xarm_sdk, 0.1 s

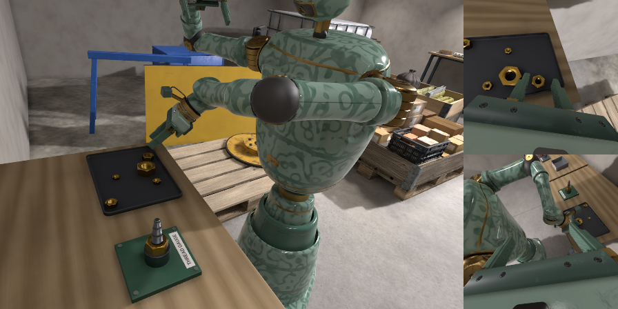R 301 -240 389, 13 77 -62, 98 -20 -4, 110. L 503 -145 70, 64 -28 -72, -41 -91 -2, 44. Camera 763 568 476, -53 -69 -50, -83 54 13
right.set_servo_cartesian([301.3, -239.6, 388.5, -176.0, -51.5, 75.3])
right.set_gripper_position(850)
left.set_servo_cartesian([502.9, -145.0, 70.0, -178.4, -44.1, -25.6])
left.set_gripper_position(343)

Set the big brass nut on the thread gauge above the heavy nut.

right.set_servo_cartesian([301.2, -239.8, 388.6, -176.1, -51.5, 75.3])
left.set_servo_cartesian([504.9, -146.3, 62.6, -178.3, -44.1, -24.9])
